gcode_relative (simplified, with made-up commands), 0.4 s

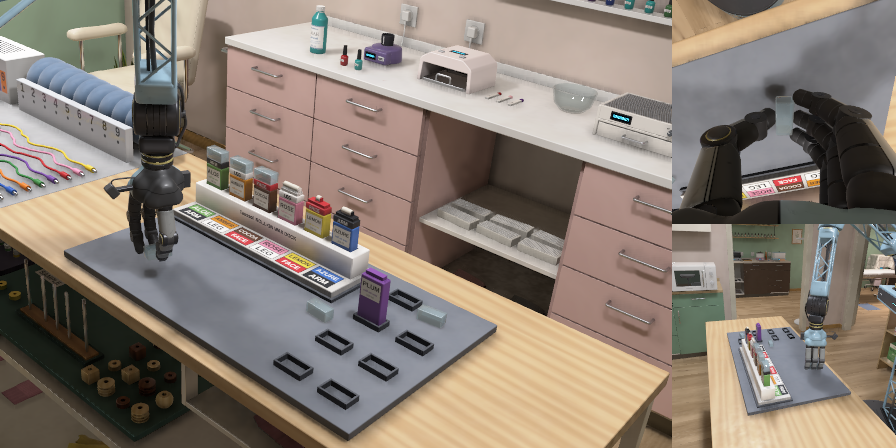R 539 281 909, 0 3 -100, -8 100 3, 19, tips 0 -22 175, 30 20 178, 0 21 178, -30 20 177. Camera 172 -1129 1692, 43 79 -44, 89 -44 8

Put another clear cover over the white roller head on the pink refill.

G91 G1 X22.4 Y0.1 Z53.0 A0.5 B-0.2 C-8.8 S4.6
